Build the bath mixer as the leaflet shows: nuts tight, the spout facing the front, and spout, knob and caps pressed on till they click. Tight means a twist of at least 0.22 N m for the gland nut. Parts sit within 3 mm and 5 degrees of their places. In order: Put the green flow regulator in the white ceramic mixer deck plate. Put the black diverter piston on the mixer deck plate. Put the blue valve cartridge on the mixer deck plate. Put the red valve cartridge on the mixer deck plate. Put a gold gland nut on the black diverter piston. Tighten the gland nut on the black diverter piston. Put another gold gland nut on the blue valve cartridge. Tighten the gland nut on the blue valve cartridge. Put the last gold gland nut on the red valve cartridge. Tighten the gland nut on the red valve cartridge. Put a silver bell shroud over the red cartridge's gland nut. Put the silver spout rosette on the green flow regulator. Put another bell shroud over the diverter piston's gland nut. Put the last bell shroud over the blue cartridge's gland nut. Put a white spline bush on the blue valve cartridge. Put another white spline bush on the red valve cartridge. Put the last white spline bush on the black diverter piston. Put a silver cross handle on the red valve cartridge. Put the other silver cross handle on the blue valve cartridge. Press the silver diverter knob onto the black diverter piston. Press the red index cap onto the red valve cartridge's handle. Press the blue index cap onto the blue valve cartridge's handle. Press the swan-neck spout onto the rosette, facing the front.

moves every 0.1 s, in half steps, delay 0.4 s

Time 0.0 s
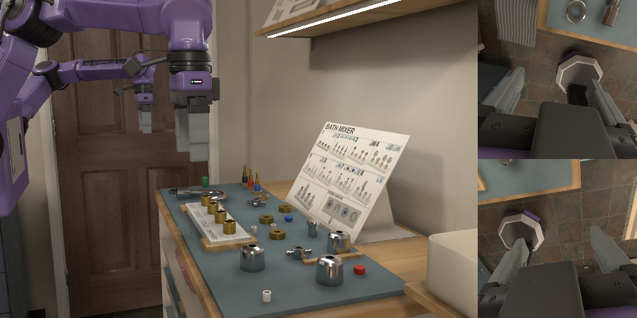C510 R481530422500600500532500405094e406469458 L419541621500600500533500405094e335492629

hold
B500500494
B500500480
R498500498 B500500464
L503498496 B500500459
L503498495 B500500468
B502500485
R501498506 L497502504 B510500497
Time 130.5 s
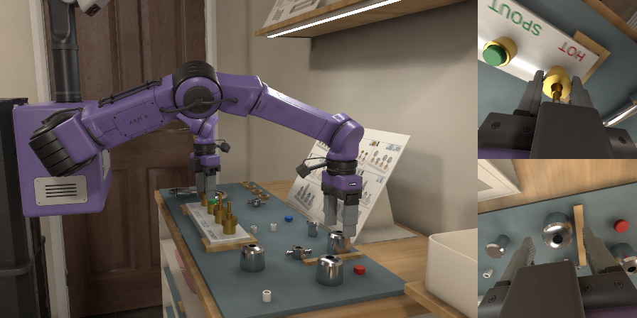C510 R557586482500600500529500404072e481504458 L475585561500600500459500591040e434521633

R500502500500500500460 L502500500500636500500e502538500
R500500500500500500460 L502500500500608500500
L502500500500578500500
L502500500500556500500
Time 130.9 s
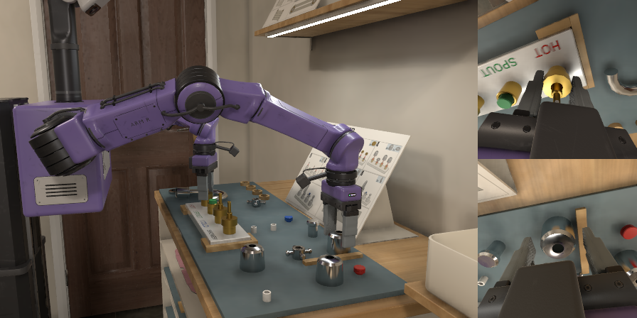C510 R557590482500600501529501404072e482506458 L475585561500600500545500589040e434528634

R500500500500500500460 L502500500500540500500
R502500500500500500490 L502500500500528500500
R502500500500500500490 L500500500500518500500
R502500500500500500490
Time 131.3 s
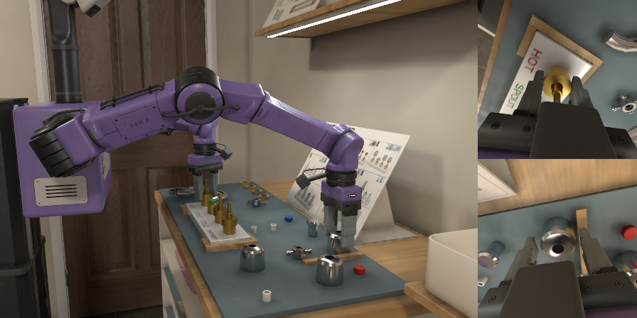C510 R557590482500600501529501404049e482506458 L475585561500600500583500555040e434532634

hold
hold
hold
hold
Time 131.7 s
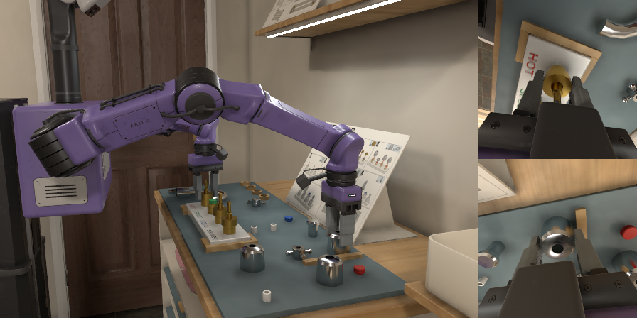C510 R557590482500600501529501404049e482506458 L475585561500600500590500544040e434533634

hold
hold
R500500502
hold
hold
L500500500500504500500
L500500500500508500500
L500500500500512500500
L500500500500514500500
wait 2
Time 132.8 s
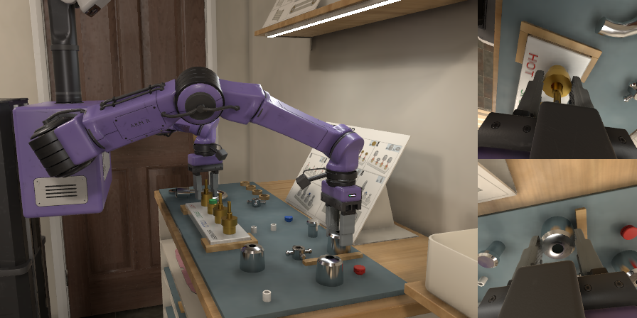C510 R557590482500600501529501404049e482506458 L475585561500600500590500543040e434533634

hold
hold
R500486502 L500500500500502500511
R496472507
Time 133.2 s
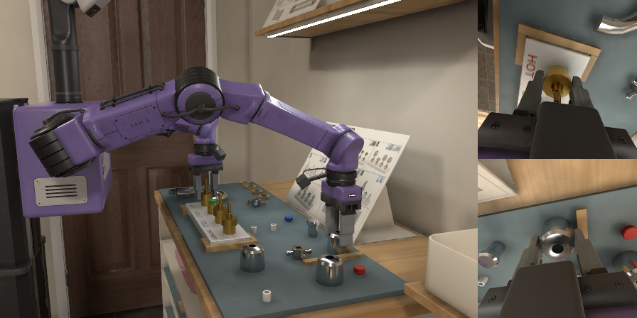C510 R557590482500600501529501404049e482506458 L475585561500600500592500539040e434533634

R479446522500498500500
R457428542500496500500 L500498500
R427416569500494500500 L498486502
R407416590500494500500 L497472504e497490504
R392424605500494502500 L491450513500490500500
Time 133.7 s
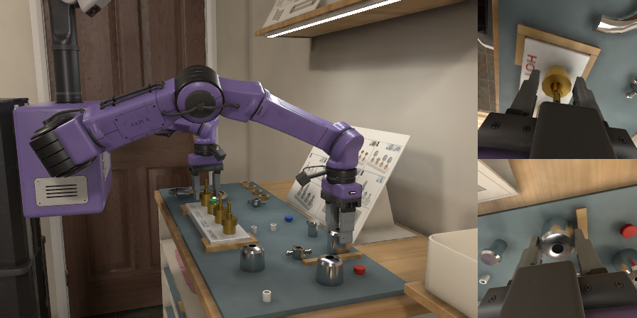C510 R556587483500600501529501404049e481504458 L476585561500600500593500538051e434533634

R385434610500494502500 L484438527500478500500
R379444615500492502500e441430531 L470432557500452500500
R377450616500492502500e442438535 L454434587500428500523
R377456618500492502500e443448540 L441446615500404500500
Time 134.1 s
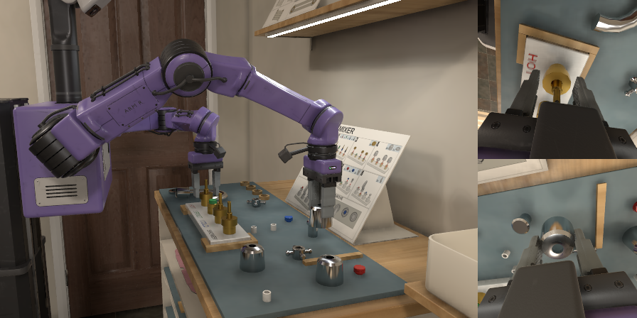C510 R544574495501600501532500405049e473489460 L475582562500600500592500538051e434531634

R377458618500492502500e444454546 L429458631500390500500
R376464620500492500500e443462550 L425476640500382502500
R374468620500492500500e445468552 L423490644500378502500
R374474620500492500500 L423508644500378502500
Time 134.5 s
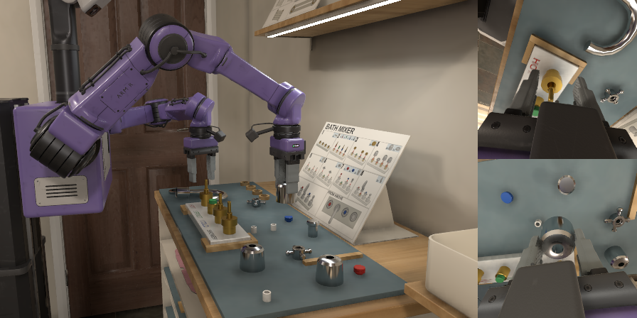C510 R525565514500600500536500407049e463478465 L469571573501600500575500567074e422524642

R374478620500492502500 L423528642502378502500
R374484620500492502500 L427554634502386502500
R377492618502492502500 L433578621502396502500
R387506610e479508553 L448596596502420502500
